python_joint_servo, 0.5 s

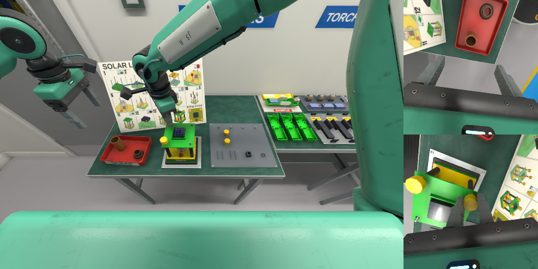R joints 133 -9 -125 94 -41 57 132, 478 128 146, 0 0 -100, 86 51 0, 23. L joints 103 72 -81 122 104 -105 -38, 446 362 216, 1 0 -100, -100 -1 -1, 90. Torso joints 529. Base. Head 0 52. Camera 129 3 513, 61 0 -79, 0 -100 0
right.servo_j([2.316, -0.152, -2.185, 1.635, -0.708, 0.988, 2.302])
right.gripper.move(0.023)
left.servo_j([1.789, 1.265, -1.414, 2.127, 1.815, -1.838, -0.661])
left.gripper.move(0.090)
torso.move(0.529)
base.move(0.000, 0.000, 0.000)
head.move(0.001, 0.906)

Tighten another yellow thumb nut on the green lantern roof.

right.servo_j([2.177, -0.070, -2.035, 1.641, -0.938, 1.111, 1.449])
right.gripper.move(0.038)
left.servo_j([1.788, 1.266, -1.415, 2.129, 1.813, -1.835, -0.661])
torso.move(0.530)
